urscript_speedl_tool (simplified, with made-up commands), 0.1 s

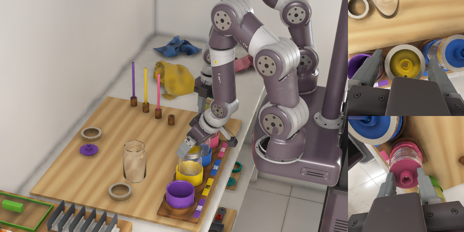R 139 1041 1678, -1 100 1, -82 -1 57, 42. L 74 1044 1476, -40 87 30, 61 0 79, 86. Base. Camera 1211, 1 53 85, 100 -2 0

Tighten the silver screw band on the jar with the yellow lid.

right: speedl(in_tool([0.023, -0.003, -0.157, 0.01, 0.00, -0.26]), a=5)
right: rq_move(142)
left: speedl(in_tool([0.094, -0.001, -0.096, -0.20, 0.10, 0.08]), a=5)
left: rq_move(23)
set_base([0.000, 0.000, 0.00])
